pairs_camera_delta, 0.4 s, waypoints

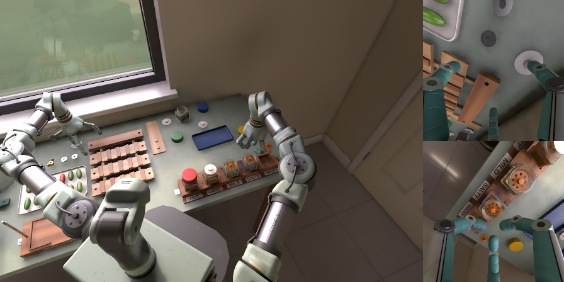R 167 30 1013, 0 65 76, -55 -64 54, 25, tips 0 -21 132, 17 10 132, -18 10 132. L -584 6 1148, 20 66 72, -96 -3 29, 129, tips 0 74 146, 62 -36 147, -63 -36 147. Base. Camera 929, 1 -65 -76

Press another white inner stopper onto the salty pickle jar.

R: position x=+0 y=+0 z=+0 thumb thumb_x=+0 thumb_y=+1 thumb_z=+0 index index_x=+0 index_y=+0 index_z=+0 middle middle_x=+0 middle_y=+0 middle_z=+0 | L: position x=-23 y=-20 z=-19 rotation rx=-0.3 ry=+0.2 rz=-0.4 grip=+1 thumb thumb_x=+0 thumb_y=-3 thumb_z=+0 index index_x=-1 index_y=+1 index_z=+0 middle middle_x=+1 middle_y=+0 middle_z=-1 | base forward=+0 left=+0 turn_left=-0.1
